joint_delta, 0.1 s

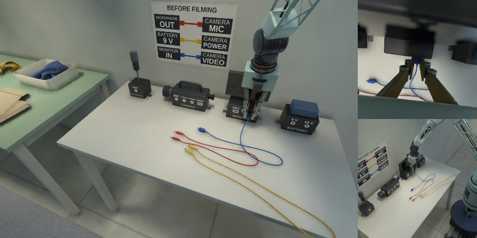R joints 16 34 113 -6 28 27, 719 -212 73, 7 -7 -100, -62 -79 1, 20. Torso joints 25. Base. Camera 162 279 631, 73 -20 -66, -28 -96 -3

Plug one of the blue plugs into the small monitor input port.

R500500501499499501515 B500500500
